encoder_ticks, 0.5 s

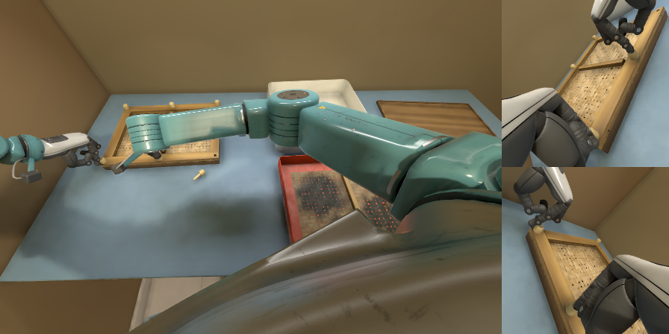R joints 76 2 -86 78 28 -72 72, 564 77 60, 10 2 -99, 98 18 10, 0, tips 21 44 80, 17 49 125, 6 44 75. L joints 75 41 -76 62 103 -47 -43, 629 247 47, 5 -7 -100, -64 76 -8, 0, tips 21 -44 80, 19 -37 120, 6 -44 75. Torso joints 292. Base. Head -26 57. Camera 135 -30 514, 49 -23 -84, -44 -90 0
2913,2072,1072,2935,2364,1228,2872,0,21,44,80,17,49,125,6,44,75,2901,2515,1187,2755,3218,1516,1563,0,21,-44,80,19,-37,120,6,-44,75,292,0,0,2048,1754,2700

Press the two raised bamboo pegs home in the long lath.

2919,2068,1056,2920,2379,1237,2874,0,21,45,80,15,61,127,6,43,75,2899,2513,1188,2748,3219,1515,1556,0,22,-44,80,18,-45,123,6,-44,74,292,0,0,2048,1755,2700
